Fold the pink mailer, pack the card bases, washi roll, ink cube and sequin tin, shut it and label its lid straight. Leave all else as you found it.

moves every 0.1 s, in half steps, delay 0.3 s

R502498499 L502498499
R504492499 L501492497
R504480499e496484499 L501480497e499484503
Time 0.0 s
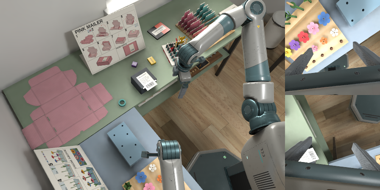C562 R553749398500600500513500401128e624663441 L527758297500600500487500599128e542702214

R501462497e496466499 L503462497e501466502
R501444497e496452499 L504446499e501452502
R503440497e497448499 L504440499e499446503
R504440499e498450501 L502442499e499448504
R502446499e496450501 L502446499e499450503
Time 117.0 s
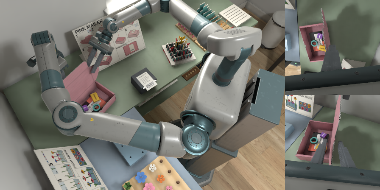C562 R432749420454562436420503560035e540697503 L407730397500600500420500560000e443673320

L532496476
R501496497 L538496471
L542502468
L543510467
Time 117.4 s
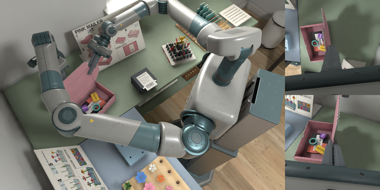C562 R431751418454562436420503560002e537698501 L409730396500600500420500560000e443673318

R499496503500502500500 L544522469
L538534471
L532546476
L521552482
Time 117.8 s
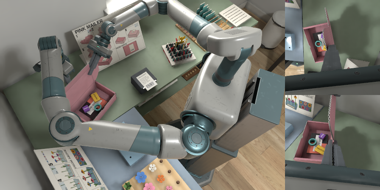C562 R431751417455562436419502558003e537699500 L415730391499600501420499560000e442673310

L503540486
R499496503 L477502483
L449470472498500501510
L427458458498500501509
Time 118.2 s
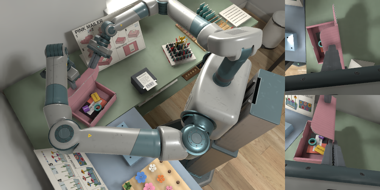C562 R431751418455562436419502559003e537699500 L420737387500600501420499560000e441676305

R501496502500502500522 L416474445497500499516
L410508435
R504498505507502495500 L413536431497500499510
R513504512524500483500 L428546437
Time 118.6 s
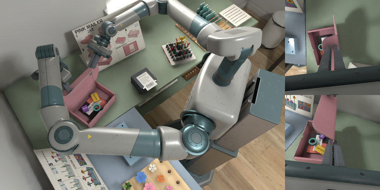C562 R431751418454562436420502560002e537698500 L411733382501600500420500560010e441675303

R523508523542498468500 L446538451
R533508537558498455500 L471520472
R540508547570498447500e417374417 L489506487
R543504553576498445500e409380395 Le500500511
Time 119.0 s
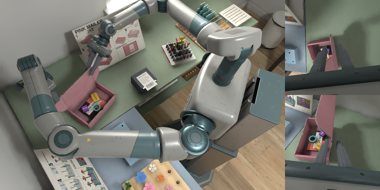C562 R432751419458569441420502560025e536695500 L397739372502600499420502560034e441678300

R540500551573498448500 L502498499500500500500
R533494545561500457500 L502496499
R527494533545500467500
hold
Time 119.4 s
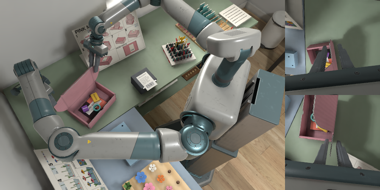C562 R438753427483595474420503560025e524675489 L394740369502600499420502560034e441680299

hold
hold
R505498502502500499500
hold
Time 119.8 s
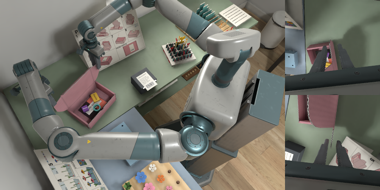C562 R442753432501600498420502560025e514665475 L394740369502600499420502560034e441679299

hold
hold
R503498501 L503498503
R503498503
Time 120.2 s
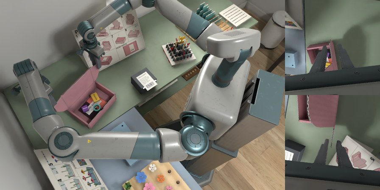C562 R442753433502600499420502560025e514665474 L394740369502600499420502560034e441679299

hold
hold
hold
R504498499503498503500 L508522497501498502500
R507498495505494507500 L512548493504498505500
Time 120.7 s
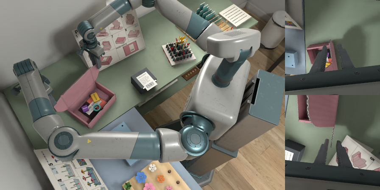C562 R442753433502600499420502560025e514665474 L394740369502600499420502560034e441679300

R506498494505494507500 L515566488504498505500
L513564489505498507500
R504498499501500502500 L511542494
R503498501501500502475 L508520497501498502466
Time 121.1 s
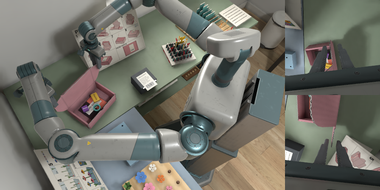C562 R442753433500600501419499559025e514664474 L395745369500600500420500560034e441681298

hold
hold
hold
R504498501500504500500 L504498499500498500500
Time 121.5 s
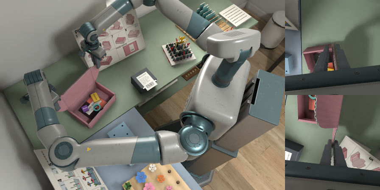C562 R443753432498600502419498558002e515664474 L396753368498600501419498559007e441686293

R508500497500516500500 L508498497500484500500
R512500491500534500500 L514498493502468499500
R519500482498556501500 L526498489502444499500
R525500474499576503500 L534498488502424499500
R526500465499590503500e495472481 L543500491504410499500
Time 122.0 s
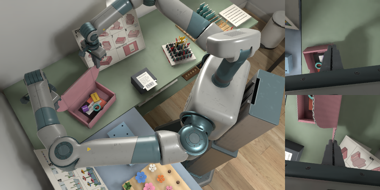C562 R443753432498600501420498561002e515663474 L396753367498600501417498556002e441686293

R523502458499598504500 L549500495504402501500
R519502453498602507500 L553502500507398502500
R514504450500604511500 L555502506510398503500
R509506448500602513500 L555504510512400504500e504500477
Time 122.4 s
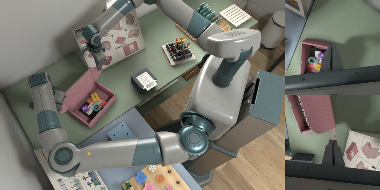C562 R446753428497600502451497587002e515660473 L401753365497600502402497519002e442686288

R505506449499598515500 L552506515516402503500
R504510452501588521500e483462440 L548508515519412506500
R504512458504574524500e482460434 L543512514522424509500
R510518464508556529500 L538516505527444516500
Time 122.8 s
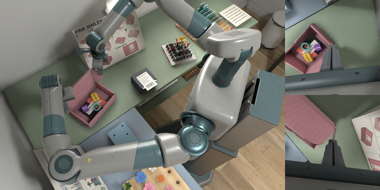C562 R449754420493600505511496599002e513653467 L410754366493600505409496458002e443686282

R517522470514536533500e483476440 L535522498529464521500
R523528477519520536500e478492444 L533528490529482528500
R527532480524510538500e472504440 L531532487529492534500
R526538484527504539500e462530443 L529536485528498537500
